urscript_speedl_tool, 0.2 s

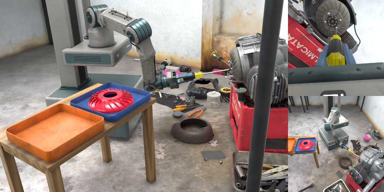R 213 596 1513, 98 -18 -12, -21 -80 -56, 31. Base. Camera 952, -2 42 91, 100 6 0

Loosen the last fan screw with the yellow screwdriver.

speedl(in_tool([0.001, 0.002, -0.028, -0.01, 0.02, 0.06]), a=5)
rq_move(206)
set_base([0.000, 0.000, 0.00])
